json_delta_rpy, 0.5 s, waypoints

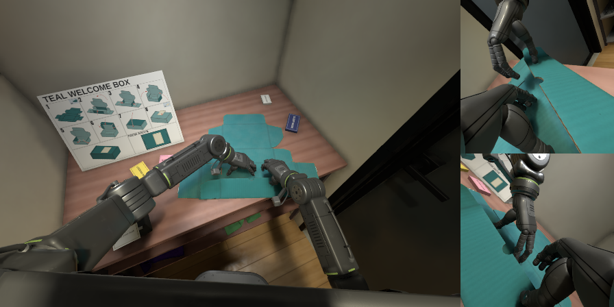R 479 -116 877, 27 14 -95, 85 44 30, 42, tips 13 11 104, 18 65 106, 3 66 105, -10 66 102, -23 68 92. L 506 -18 834, 1 -1 -100, -8 100 -1, 81, tips 13 10 103, 18 -89 104, 2 -92 105, -11 -90 102, -24 -88 86. Base. Head 3 54. Camera 119 4 1506, 58 3 -81, 5 -100 0

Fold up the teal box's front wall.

{"right": {"position": {"x": -19.6, "y": -14.1, "z": 3.2}, "rotation": {"roll": -1.6, "pitch": 3.7, "yaw": 1.2}, "grip": 0.36, "thumb": {"thumb_x": -0.1, "thumb_y": 13.0, "thumb_z": -1.0}, "index": {"index_x": 0.0, "index_y": 1.1, "index_z": -0.1}, "middle": {"middle_x": 0.0, "middle_y": 0.6, "middle_z": 0.1}, "ring": {"ring_x": 0.0, "ring_y": -0.3, "ring_z": 0.0}, "little": {"little_x": 0.1, "little_y": 0.2, "little_z": 0.0}}, "left": {"position": {"x": 0.5, "y": 2.2, "z": -8.5}, "rotation": {"roll": 1.8, "pitch": 0.8, "yaw": 0.1}, "grip": 0.90, "thumb": {"thumb_x": 0.1, "thumb_y": 1.3, "thumb_z": 0.1}, "index": {"index_x": -0.2, "index_y": -0.2, "index_z": 0.0}, "middle": {"middle_x": 2.6, "middle_y": 11.0, "middle_z": 1.8}}, "base": {"forward": 0.4, "left": 0.3, "turn_left": 0.0}}
